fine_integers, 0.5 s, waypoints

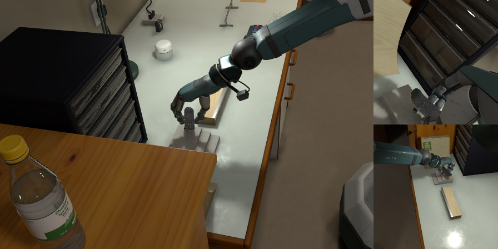R 346 -752 85, 9 -24 -97, 33 -91 25, 24, tips 15 26 124, 22 65 125, 4 65 125. Camera 1118 -439 795, -70 -29 -66, -29 95 -11
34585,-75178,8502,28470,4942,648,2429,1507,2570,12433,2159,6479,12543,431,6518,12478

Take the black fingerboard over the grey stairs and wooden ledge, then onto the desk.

23961,-73053,9697,27318,3026,653,954,1526,2809,12374,2143,6301,12484,430,6508,12451
